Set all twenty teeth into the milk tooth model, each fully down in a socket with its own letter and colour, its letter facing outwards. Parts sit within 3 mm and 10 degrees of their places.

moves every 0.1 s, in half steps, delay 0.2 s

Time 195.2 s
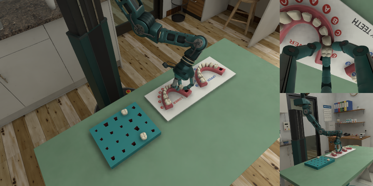C552 R536678403500600500581500559027t500478652i519511652m482511652e491613443

R500500500t500497500i506503501m495503501
R500492500i503502500m494503501
R500484500t500497500i501500500
R501472498i498499500m499500500
R499466497m502499500
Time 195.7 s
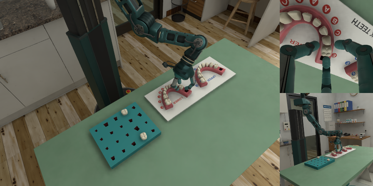C552 R536677403500600500581500559038t500475652i524514652m476514653e491613443

R491464490503498499500
R480466480509496499500t500499500i501500500m501500500
R459470460514488497500
R440474442517478494500
R413484434519468490500
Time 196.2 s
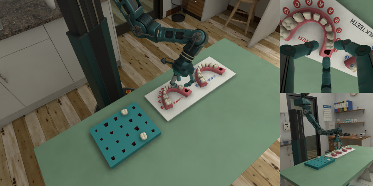C552 R533669400501600504579497561037t500473652i523513653m477513653e489614442

R392492433517460489500
R380498437510454489500
R380498444502452490500
R380500450495452492500
R379500452489452494500
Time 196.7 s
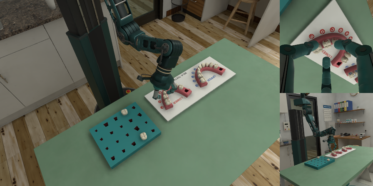C552 R507666384506598519554481582038t500473652i524514653m477514653e474619437

R377500453484454498500
R379502458478458503500
R394506470477466504500
R416508480481474506500
R445512488486482503500
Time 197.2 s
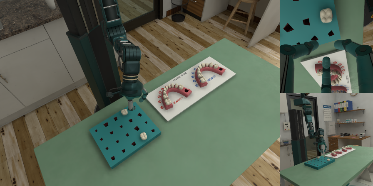C552 R475666371503600508516491598038t500473652i524514653m477514653e457624443

R469516493493490502500
R486512497497496501500
hold
hold
hold
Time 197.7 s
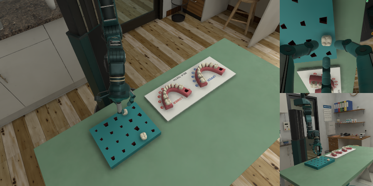C552 R464669369500600501505499600038t500473652i524514653m477514653e452625449

R499512502500504500500
R499528502500506500500
R500538500500506500500
R500540500
R500536500
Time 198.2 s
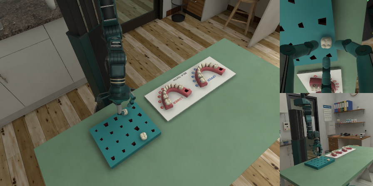C552 R464672369500600501507499600038t500473652i524514653m477514653e452625450

R499530502
R500520500
R500512500t500502500i497498500m503498500
Rt500504500i495497500m505497500
R500504500t500504500
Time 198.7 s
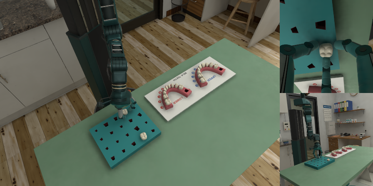C552 R464680369500600501508499600038t500473652i524514653m477514653e452626451

Rt500504500i496497500m505497500
Rt500504500i496498500m505497500
Rt500501500i499499500m501499500
Rt500503498i495497497m505497497
Rt500506497i491495495m509495495
R500502500i492495496
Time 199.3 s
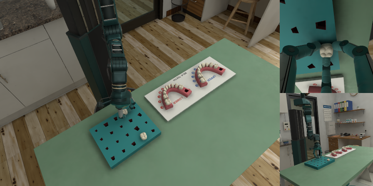C552 R464680369500600500508500600028t500477653i519511653m482511653e452625451

R500494500m507496497
R500484500
R500472500
R501464498
R511456498502502501500
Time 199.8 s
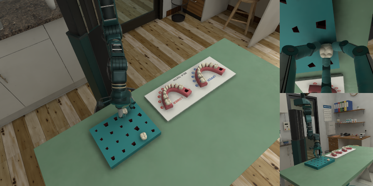C552 R464678369500600500508500600026t500478652i518511652m482510652e452626451

R527454497506506500500
R553458496513516498500
R579462493520526497500
R605468498525536496500
R619474505526544499500
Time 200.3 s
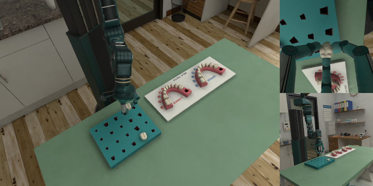C552 R470668368501600505514495599026t500478652i518511652m482510652e455624445

R625484518526548505500
R624492528524550509500
R623498536519550513500
R621500542510550519500
R617500547503546522500
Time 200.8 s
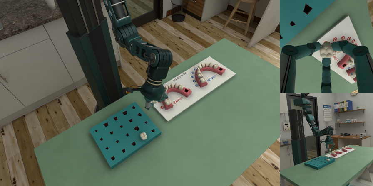C552 R504663373505596527555475580026t500478652i518511652m482510652e472615427

R613500552496544524500
R605500562487542525500
R594502568480540527500
R569506568477532523500
R548510560477524517500
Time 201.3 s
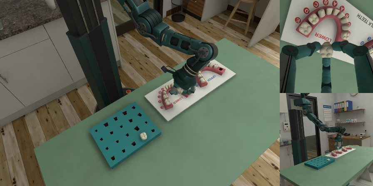C552 R533663387495597522586493551026t500478652i518511652m482510652e497600423

R530514541482516508500
R520514522487510500500
R510510508494506498500
hold
hold
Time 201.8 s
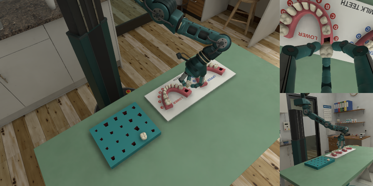C552 R543666398488599507593509535026t500478652i518511652m482510652e511589430

hold
R495512502496502492500
R492524505491504484500i493495497m507495497
R487530506489504483500
R492528505490504486500i494495497m507495497
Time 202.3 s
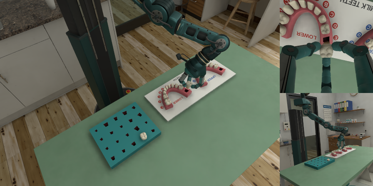C552 R543668398491599506594506534026t500478652i518511652m482510652e510591430

R497530503495502492500i493495497m507495497
R500530500i493495497m507495497
R503524499i493495497m507495497
R500520500i494495497m507495497
R500516500i494495497m507495497
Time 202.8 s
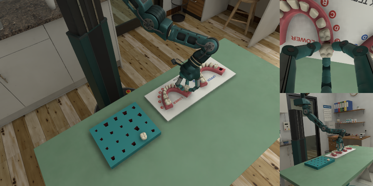C552 R542676399500600500595500532026t500478652i518511652m482510652e502602435

R500510500i494495497m507495497
R500504500i494494497m507495497
Ri494494497m507495497
Ri494494497m507495497
Ri494494497m507495497
Rt500504499i495496498m505496498
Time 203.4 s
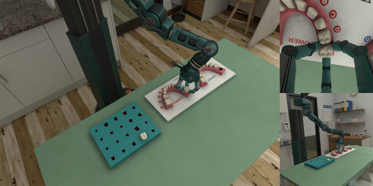C552 R542678399500600500595500532026t500478652i518511652m483510652e504601434

Rt500501499i498499499m502499499
Rt500499500i501500500m499500500
Rt500499500i501501500m499501500
Rt500498500i502501500m498501500
Rt500498500i502501500m498501500
Rt500498500i502501500m497501500
Rt500499500
R500500500t500499500i502501500m496502501
R500492500t500497500i503502500m492504501
R500482500m492505501
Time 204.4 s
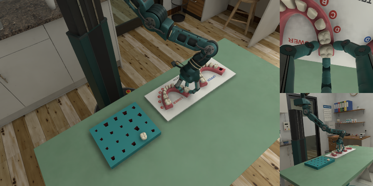C552 R542679399500600500595500532032t500474652i521512652m480511651e504601434

R500472500i502501500m496502500
R499466497m500500501
R501466485502506501500m501499500
R505470470503516499500t500501500i499500500m502499500
R509468441499536491500i498499500m503498499
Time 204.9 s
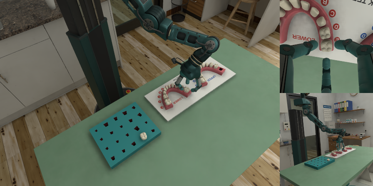C552 R542672398500600500595500531042t500471652i524514652m474515653e502603435

R508466414494554481500t500505499i494496498m507496497
R498464393492574476500t500501500i499500500m502499499
R484464386490588475500t500503499i496498499m504497499
R467464386491598478500t500498501i503502502m498501502
R454466392494602481500i503502501
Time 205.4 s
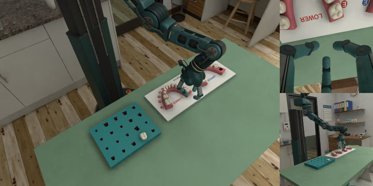C552 R543664378513599493598486485033t500474652i521512651m479512651e503594422

R441466400497604484500m497502501
R428468410500606487500
R414476426505608491500
R405484440511608493500
R396494454515606495500
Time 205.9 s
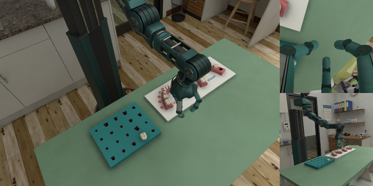C552 R529655351512596476543473414038t500473652i524514652m476514652e493585404

R391498465518606496500
R393502474521606495500
R397500478522604493500
R411500481520592492500
R430498483513574492500
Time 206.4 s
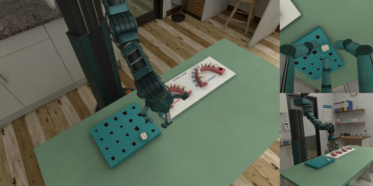C552 R501654341497599488450488414039t500473652i524514652m476514652e475586395

R454498485506552494500
R474502489502534494500
R490500492499516497500
R497500497
R500500500500500500500
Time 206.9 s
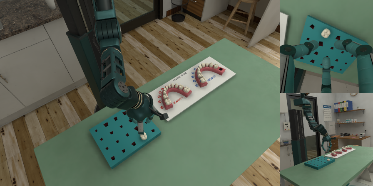C552 R487654337500600498413499451039t500473652i524514652m476514652e461590394

hold
hold
R500502500
R500510500e499512502
R500526500e499530502
R499542502e499544502
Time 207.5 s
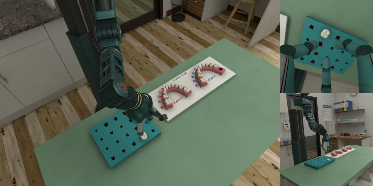C552 R487654337500600498412499452039t500473652i524514652m476514652e461590395

R500550500e500544500
R500552500e500544500
R500546500e500544500
R500532500e501544503
R500514500
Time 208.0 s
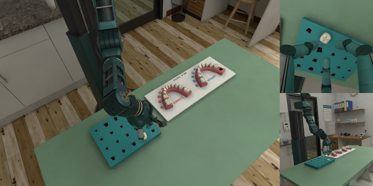C552 R487666337500600498413499451039t500473652i524514652m476514652e461600395

hold
hold
hold
hold
R500514500500504500500
R500530500502506501500
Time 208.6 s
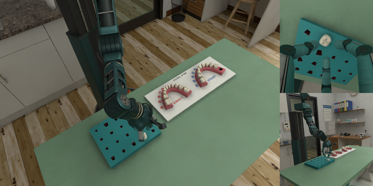C552 R487669337500600498413499452039t500473652i524514652m476514652e461606395

R499540502
R500538500500502500500
R501534498
R501528498
R500520500
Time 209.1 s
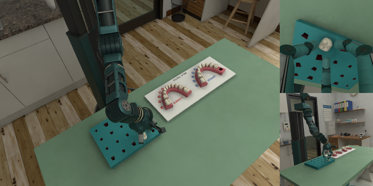C552 R487676337500600499411499454039t500473652i524514652m476514652e461604393

R500512500t500503500i498499500m502499500
R500506500t500505500i496498500m504498500
Rt500505500
Rt500505500i496498500m504498500
Rt500505500i496498500m504498500
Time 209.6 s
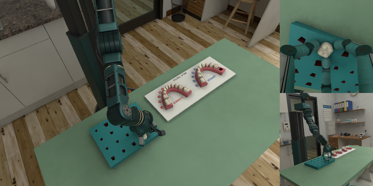C552 R487680337500600498411499454035t500476652i523513652m478513652e461600391

Rt500499500i496498500m504498500
Rt500502499i497499499m502499499
Rt500506498i494496497m506496497
Rt500508497i492495496m507496496
R500496500
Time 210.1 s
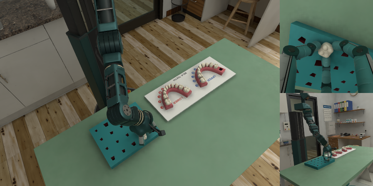C552 R487680337500600498411499454028t500478653i519511653m481511652e461600391

R500486500
R500472500
R501464503500498500500
R510456502501488503500
R525454503501472504500
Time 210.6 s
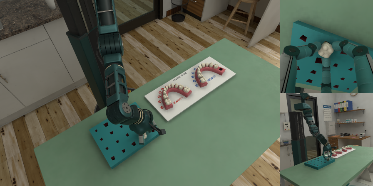C552 R487678337500600498411499454026t500480652i519511652m481511652e461603393

R548456503495452507500
R569460504489434507500
R589462507483420505500
R598466512482410504500
R603470521482406502500
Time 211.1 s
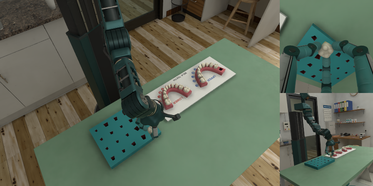C552 R498665337498600492436492423026t500480652i519511652m481511652e469598391

R603474527484406503500
R598484536487406502500
R594492545489404502500
R588500556493404502500
R584500560495404502500
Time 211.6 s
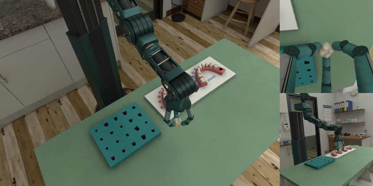C552 R525659344509597479516478404026t500480652i519511652m481511652e488587394

R581498564496404501500
R580500567498402499500
R577502570498402499500
R576498572499402497500
R574500576499400497500
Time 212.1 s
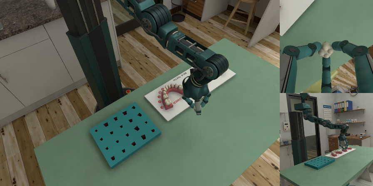C552 R547659360523597490585475453026t500480652i519511652m481511652e503585404

R574500578499398497500
R571500581498396495500
R570500583498394495500
R566500588496392494500
R565498590494392494500
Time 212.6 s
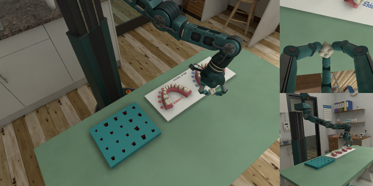C552 R567659381525596512587472540026t500480652i519511652m481511652e513590417

R561502590491392495500
R560500592488390493500
R557500595485390495500
R554502598481392495500
R545508597478394496500
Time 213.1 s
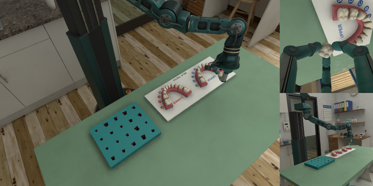C552 R583659406509597523511476597026t500480652i519511652m481511652e518597433

R537516597475396497500
R526522586477412498500
R519526571480430497500
R512526549489452494500i492495496m506495497
R508520531496470494500m506495497
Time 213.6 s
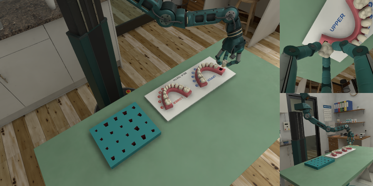C552 R593663430497600504430495571026t500480652i519511652m481511652e518606450

R504510512499486496500m506495497
Rm506495497
Rm506495497
Rm506495497
R498502499m506495497
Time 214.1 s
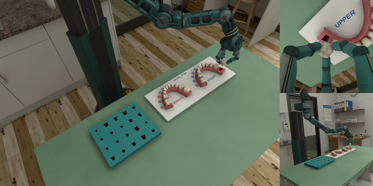C552 R594666435500600500417500556026t500479652i519511652m481511652e514611454

R498512499m506495497
R499524497m506495497
R499530497m506495497
R499530497m506495497
R500530500m506495497
R500528500m506495497
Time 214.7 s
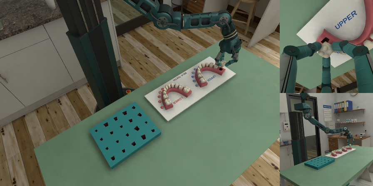C552 R594670435500600500417500556026t500479652i519511652m481511652e514611454

R499522502m506495497
R499520502m506495497
R499516502m506495497
R500510500m506495498
R500506500i493495496m506495498
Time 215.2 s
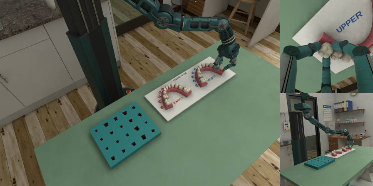C552 R594677435500600500417500556026t500479652i519511652m481511652e515611454

Ri493495496m506494497
Ri493495496m506494497
Rm506494497
Rt500505498i494496498m504496498
Rt500501499i498499499m502499499
Rt500499500i501500500m499500500
Rt500499500m499501500
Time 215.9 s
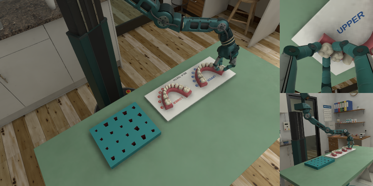C552 R594678435500600500417500556026t500480652i519511652m481511652e515610454

Rt500499500i502501500m498501500
Rt500498500i502501500m497502500
Rt500497500i503502500m496502500
Ri504502501m496502501
R500500500t500498500i505503501m496502501
R500492500t500496500i505503501m497502501
R500480500t500495500i502501500
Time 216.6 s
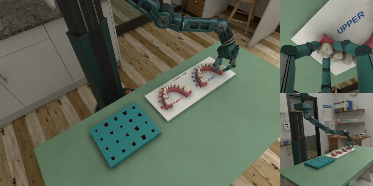C552 R594679435500600500417500556034t500475652i522513651m477513652e515610454

R500472500t500497500
R499464502
R497460508499500502500
R493458519497498503500t500497500i503502500m497502500
R478460537497494503500t500491500i508504500m492504500
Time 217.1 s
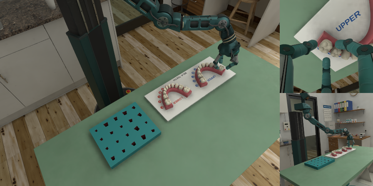C552 R594673435500600500417500556042t500471652i525515652m475515653e514611454

R462464557499492504500t500487500i512507500m489507500
R446466572499488502500
R433468580500486500500
R415478582502484501500
R405488580503482503500
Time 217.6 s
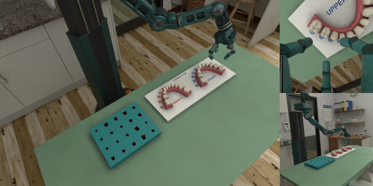C552 R588664444498600498415499553063t500460652i534520652m466520653e508619460

R412498566503484503500
R428500551502486501500
R454502534503490499500
R475502521503494499500
R490502509502496501500
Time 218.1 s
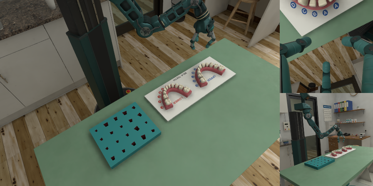C552 R567660464499600499408500540070t500457652i538522652m463521653e490631467

hold
hold
hold
hold
hold
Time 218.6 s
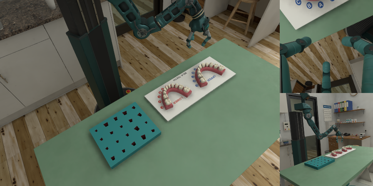C552 R562660468500600500407500536070t500457652i538522652m463521653e487633468

hold
hold
hold
hold
hold
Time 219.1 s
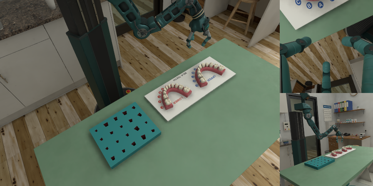C552 R562660468500600500407500536070t500457652i538522652m463521653e487633468

hold
hold
hold
hold
hold
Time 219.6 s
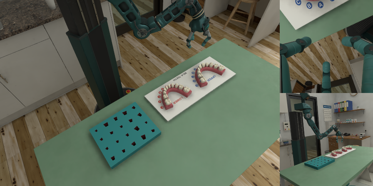C552 R562660468500600500407500536070t500457652i538522652m463521653e487633468

done
